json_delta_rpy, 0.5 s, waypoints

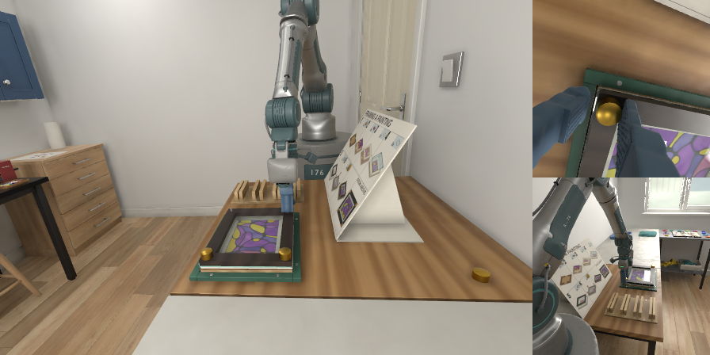R 587 -131 49, 14 -1 -99, 99 -3 14, 34. Base. Camera 1215 -95 352, -94 -13 -32, -11 99 -8

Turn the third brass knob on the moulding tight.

{"arm": {"position": {"x": 0.8, "y": 0.7, "z": 10.2}, "rotation": {"roll": 0.0, "pitch": 0.0, "yaw": -0.1}, "grip": 0.40}, "base": {"forward": 0.1, "left": 0.1, "turn_left": 0.0}}
